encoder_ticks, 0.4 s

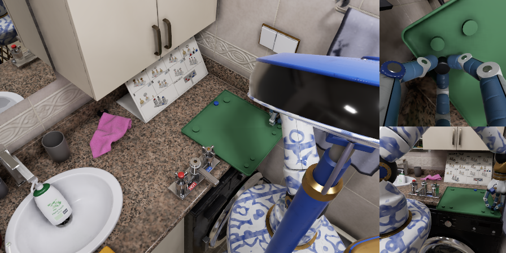R joints -2 42 -30 99 28 46 -109, 513 -163 27, 0 0 -100, 38 92 0, 15, tips 0 -16 146, 13 7 147, -14 8 147. Torso joints 569. Base. Camera -260 428 1071, 61 -17 -77, -26 -97 1
2027,2524,1711,3180,2361,2572,813,15,0,-16,146,13,7,147,-14,8,147,569,0,0,2048

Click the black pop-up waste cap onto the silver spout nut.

1985,2488,1677,3199,2357,2595,826,0,0,-2,139,-5,-3,135,6,-3,135,570,0,0,2048
